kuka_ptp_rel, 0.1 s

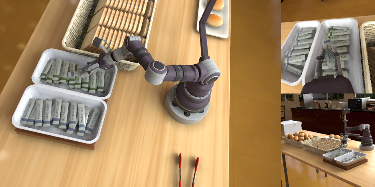R joints -32 78 -81 94 -71 -41 -170, 413 16 810, 75 27 -60, 34 -94 0, 20. Camera 228 545 1643, -3 -51 -86, -97 -18 14

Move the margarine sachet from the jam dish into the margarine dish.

PTP_REL {A1 -0.19, A2 -0.14, A3 -0.11, A4 0.11, A5 -0.01, A6 0.14, A7 0.07}
GRIP(17.9)
